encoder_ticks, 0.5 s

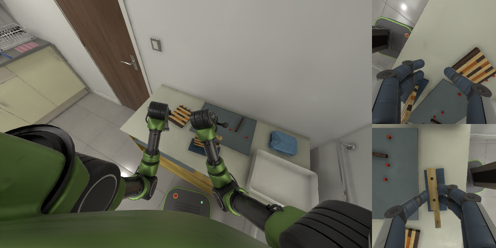R joints -37 12 123 -41 -109 -164, 448 -66 227, -5 -31 -95, -99 15 0, 12, tips 0 -15 145, 12 13 147, -12 13 147. L joints -3 2 130 -11 -94 -167, 480 221 190, 0 0 -100, 97 26 0, 35, tips 0 27 145, 12 -25 146, -12 -25 147. Torso joints 713. Base. Camera 102 16 835, 53 11 -84, 21 -98 0
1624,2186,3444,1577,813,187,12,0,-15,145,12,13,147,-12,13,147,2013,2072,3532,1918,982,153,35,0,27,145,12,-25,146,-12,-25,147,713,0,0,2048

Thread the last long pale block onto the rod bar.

1625,2178,3433,1580,820,200,0,0,-11,144,12,9,145,-12,9,146,2013,2072,3532,1918,982,153,35,0,27,145,12,-26,146,-12,-26,146,712,0,0,2048
